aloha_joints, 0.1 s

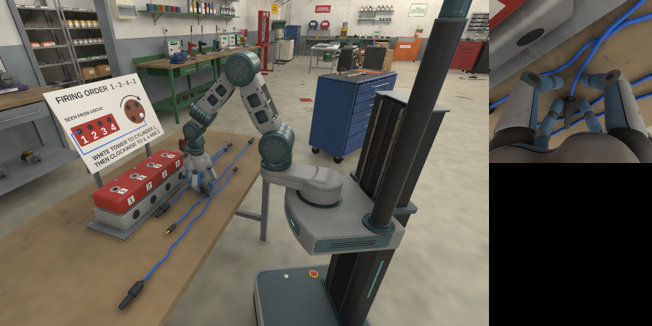R joints 31 -9 20 127 2 32 168, 491 -216 19, 1 -4 -100, -98 20 -2, 45, tips 0 -31 158, 37 0 159, 0 33 158, -32 0 158. Torso joints 574. Base. Camera 393 672 617, -9 -87 -49, -99 10 0
[0.540, -0.151, 0.343, 2.218, 0.038, 0.551, 2.939, 0.28, 0.000, -0.031, 0.158, 0.037, 0.000, 0.159, 0.000, 0.033, 0.158, -0.032, 0.000, 0.158, 0.574, 0.000, 0.000, 0.000]

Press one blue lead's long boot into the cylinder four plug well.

[0.540, -0.151, 0.346, 2.217, 0.040, 0.548, 2.939, 0.12, 0.000, -0.018, 0.158, 0.021, 0.000, 0.157, 0.000, 0.019, 0.158, -0.018, 0.000, 0.158, 0.574, 0.000, 0.000, 0.000]
